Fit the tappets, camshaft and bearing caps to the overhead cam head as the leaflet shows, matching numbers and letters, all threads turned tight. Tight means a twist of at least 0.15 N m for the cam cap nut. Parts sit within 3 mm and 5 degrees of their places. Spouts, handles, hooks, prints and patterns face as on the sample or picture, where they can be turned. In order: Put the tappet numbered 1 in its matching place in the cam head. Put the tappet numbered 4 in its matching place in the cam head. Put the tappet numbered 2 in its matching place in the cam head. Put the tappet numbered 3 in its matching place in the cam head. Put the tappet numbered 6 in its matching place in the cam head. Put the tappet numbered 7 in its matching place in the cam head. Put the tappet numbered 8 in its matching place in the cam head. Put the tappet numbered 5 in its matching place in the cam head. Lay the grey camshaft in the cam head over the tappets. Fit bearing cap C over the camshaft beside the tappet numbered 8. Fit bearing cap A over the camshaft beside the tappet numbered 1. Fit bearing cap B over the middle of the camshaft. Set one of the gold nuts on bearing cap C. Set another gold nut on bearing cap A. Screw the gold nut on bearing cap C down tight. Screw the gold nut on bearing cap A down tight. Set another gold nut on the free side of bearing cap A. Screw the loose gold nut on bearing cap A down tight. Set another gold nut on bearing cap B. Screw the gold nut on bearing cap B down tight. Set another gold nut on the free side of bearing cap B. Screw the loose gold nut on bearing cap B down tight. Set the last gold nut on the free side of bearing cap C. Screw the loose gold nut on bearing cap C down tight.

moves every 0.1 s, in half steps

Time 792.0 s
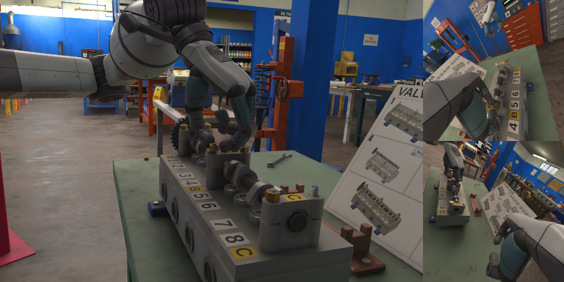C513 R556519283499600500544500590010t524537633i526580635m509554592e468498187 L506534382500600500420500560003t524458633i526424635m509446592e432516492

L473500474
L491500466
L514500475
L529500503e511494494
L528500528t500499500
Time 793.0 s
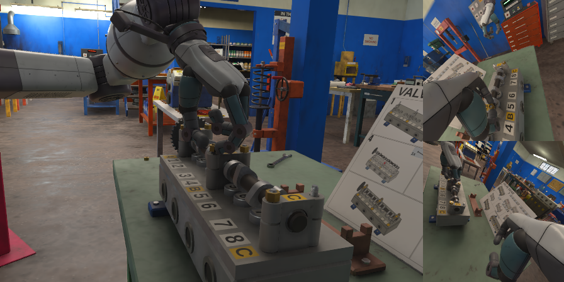C513 R555519283499600500544500590010t524537633i526580635m509554592e468498187 L503534378500600500420500560003t524458633i526423636m509446592e433515492

L512500476t500501500
L529500503
L527500526
L512502535t497496499
L491504525t497494498
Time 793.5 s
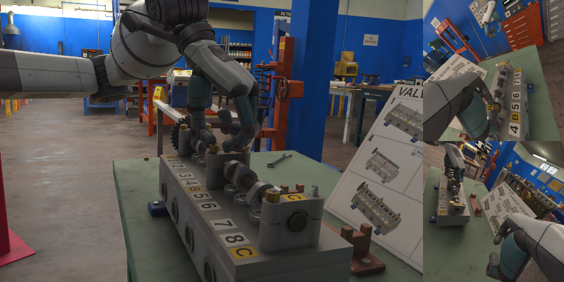C513 R555519283499600500544500590010t524537633i526580635m509554592e468498187 L507535381500600500420500560004t524460634i526425635m509446592e434516491

L474502498t499498499e488494507
L473498474e507490496
L491498466e524492485
L512500476
L529500503
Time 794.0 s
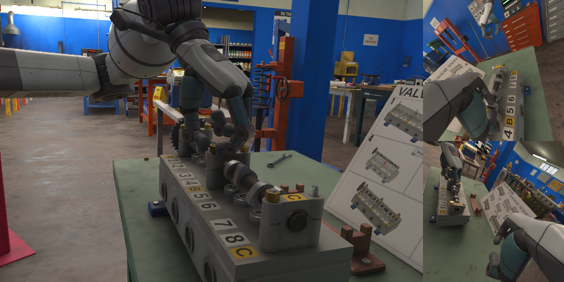C513 R555519283500600500544500590010t524537633i526580635m509554592e468498186 L505534376500600500420500561006t525461634i526425635m509446592e436515490

L530502527t500499500
L519502531
L502504521t497495498
L495502507
hold
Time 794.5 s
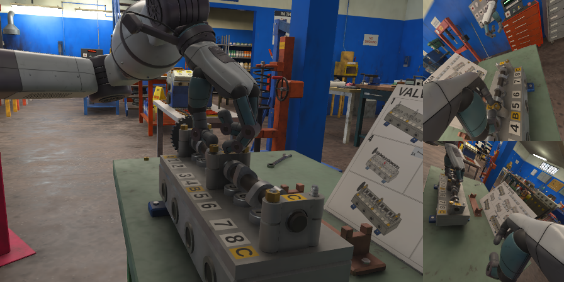C513 R555519283499600500544500590010t524537633i526580635m509554592e468498187 L507535381500600500420500561003t523458633i526425635m509446592e433516492

Lt501500500
hold
hold
L494500506
L487500505
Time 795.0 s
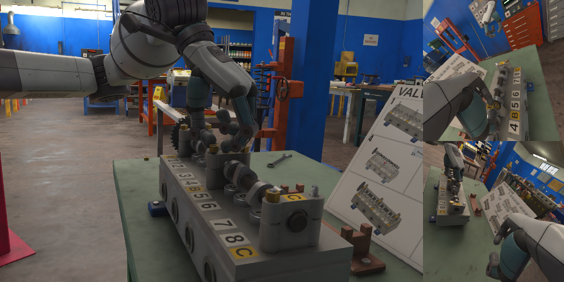C513 R555519283499600500544500590010t524537633i526580635m509554592e468498187 L506535382500600500420500561003t524458633i526425635m509446592e433516492

L478500489
L476500472
L491502466
L512502476
L529500503
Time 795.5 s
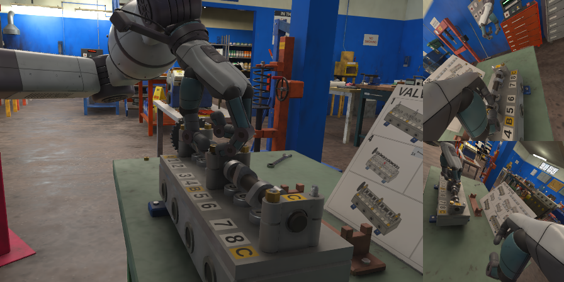C513 R555519283499600500544500590010t524537633i526580635m509554592e468498187 L505535376500600500420500561005t525461633i526425635m509446592e436516490

L528500528e491496505
L512500535t497497499
L492502527t495495499
L474502498t498498500
L473500474t500499500
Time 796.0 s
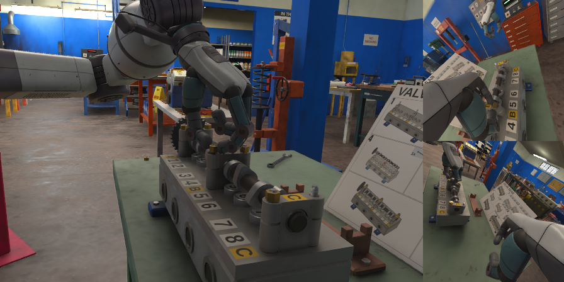C513 R556519283499600500544500590010t524537633i526580635m509554592e468498187 L504535381500600500420500560004t523458633i526422636m509446592e432515493

L490500464t501500500
L511500474
L529500503
L528500528
L513500536
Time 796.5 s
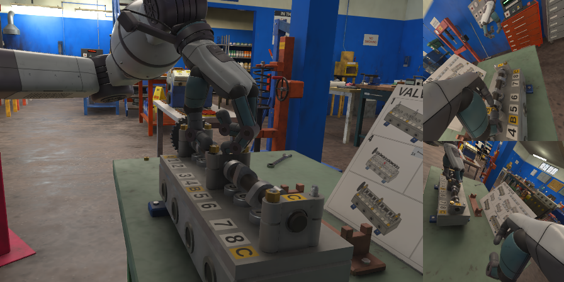C513 R555519283500600500544500590010t524537633i526580635m509554592e468498187 L507534380500600500420500560006t526462634i526425635m509446592e435516490

L492502527t496495498
L474502498e488492507
L472500472t500499500
L490500464t500501500
L514500475
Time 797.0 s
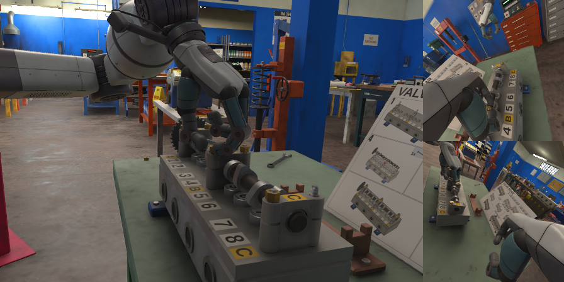C513 R555519283499600500544500590010t524537633i526580635m509554592e468498187 L504535377500600500420500561003t524458633i526424635m509446592e434515491

L529500503t500501500
L528500528
L513502536t498496499
L491502525t497494498
L473502496t499498499
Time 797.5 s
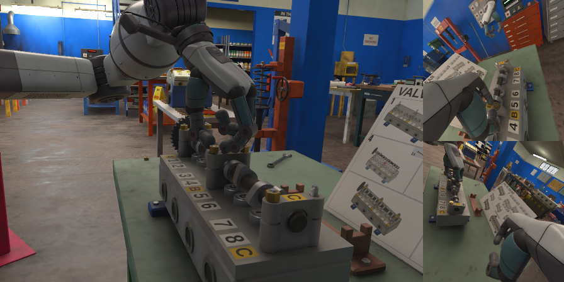C513 R556519283499600500544500590010t524537633i526580635m509554592e468498187 L506535382500600500420500560003t524458633i526425635m509446592e432516492

L472498472
L491500466t500501500e524490485
L512500476
L527500504
L528500528
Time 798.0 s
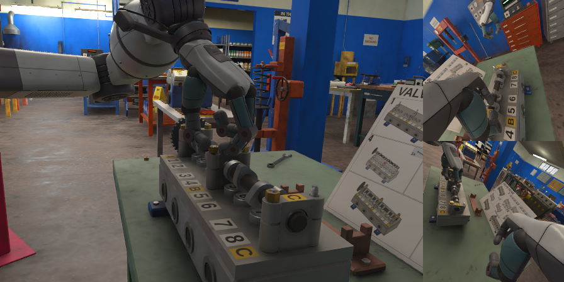C513 R555519283500600500544500590010t524537633i526580635m509554592e468498187 L506534378500600500420500561007t526463634i526425635m509446592e436515490

L512502535t498496499
L491502525t498495499
L474500498t500498500
L473498474
L491500466
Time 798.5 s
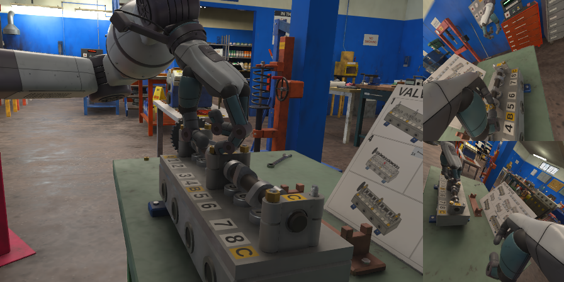C513 R555519283499600500544500590010t524537633i526580635m509554592e468498187 L503535378500600500420500560004t524458633i526423636m509446592e433515492

L512502476
L529500503
L528500528
L512502535e474498516
L491504525t497495498
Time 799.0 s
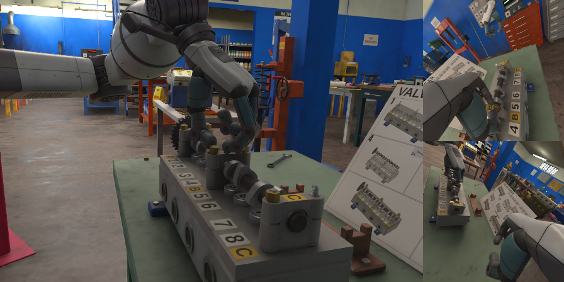C513 R555519283499600500544500590010t524537633i526580635m509554592e468498187 L507535381500600500420500560004t524459634i526425635m509446592e434515491

L474500498t499498499
L473498474t500500499
L491500466t500501500
L512500476
L529500503
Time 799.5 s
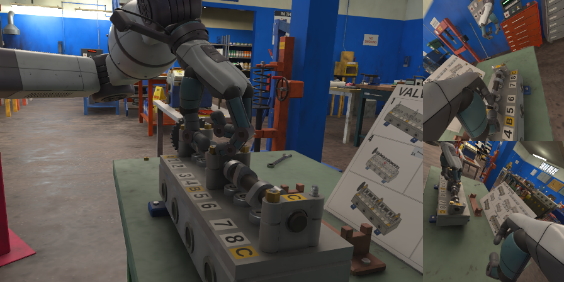C513 R555519283499600500544500590010t524537633i526580635m509554592e468498186 L505534376500600500420500561006t525461634i526425635m509446592e436515490

L530500527
L516502530t498496499
L501502520t498495498
L495502507t500498499
hold
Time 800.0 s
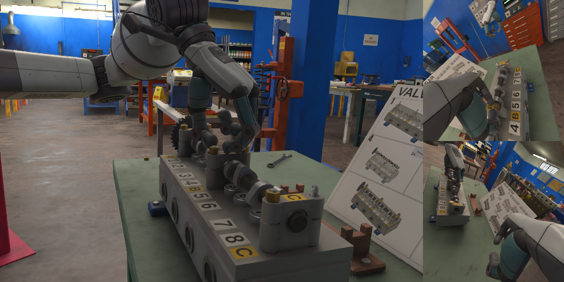C513 R555519283499600500544500590010t524537633i526580635m509554592e468498187 L507535381500600500420500561003t524458633i526425635m509446592e433516492

hold
hold
hold
L494498506t500501501
L485498506
L476498490
